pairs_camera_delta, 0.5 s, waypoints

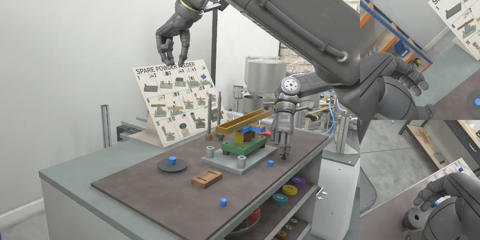R 324 95 934, -2 97 23, -36 21 -91, 38, tips 13 14 104, 20 64 105, 5 65 105, -8 34 55, -18 32 50. L -11 -142 737, 0 96 29, 75 19 -64, 20, tips 13 -23 104, 20 -56 105, 5 -56 104, -8 -34 55, -18 -33 50. Base. Camera 397, 0 -96 -29

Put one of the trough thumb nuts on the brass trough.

R: position x=-1 y=+2 z=+1 rotation rx=-0.3 ry=+0.5 rz=+0.0 grip=-12 thumb thumb_x=+0 thumb_y=+4 thumb_z=+0 index index_x=+0 index_y=-2 index_z=+0 middle middle_x=+0 middle_y=-3 middle_z=+0 ring ring_x=+0 ring_y=+1 ring_z=+0 little little_x=+0 little_y=+0 little_z=+0 | L: position x=+0 y=-1 z=+0 rotation rx=+0.0 ry=-0.2 rz=+0.1 grip=+5 thumb thumb_x=+0 thumb_y=+4 thumb_z=+1 index index_x=+1 index_y=-1 index_z=+0 middle middle_x=+0 middle_y=-2 middle_z=+1 ring ring_x=+0 ring_y=+0 ring_z=+1 little little_x=+0 little_y=+0 little_z=+1 | base forward=+0 left=+0 turn_left=+0.0
